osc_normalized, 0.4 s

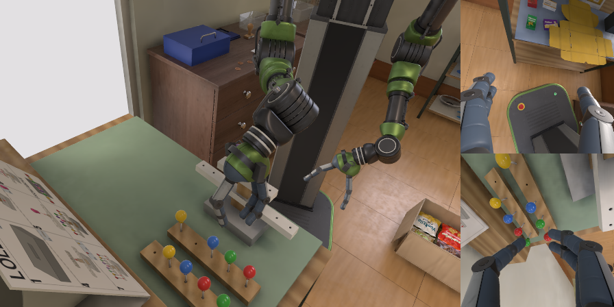R 680 -143 967, 32 2 -95, -67 71 -22, 36, tips 0 -27 146, 12 26 147, -12 26 147. L 255 83 705, 44 -33 -84, -38 -91 16, 126, tips 0 75 145, 12 -74 147, -12 -74 147. Base. Camera 1063 -89 1455, -74 -16 -65, -29 95 10

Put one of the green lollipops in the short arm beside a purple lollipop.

[0.109, 0.024, -0.254, 0.003, 0.001, 0.056, 0.43, 0.000, 0.000, 0.000, 0.000, 0.000, 0.000, 0.000, 0.000, 0.000, 0.000, 0.000, 0.000, 0.000, 0.000, 0.000, -1.00, 0.000, 0.000, 0.000, 0.000, 0.000, 0.000, 0.000, 0.000, 0.000, 0.000, 0.000, 0.000]
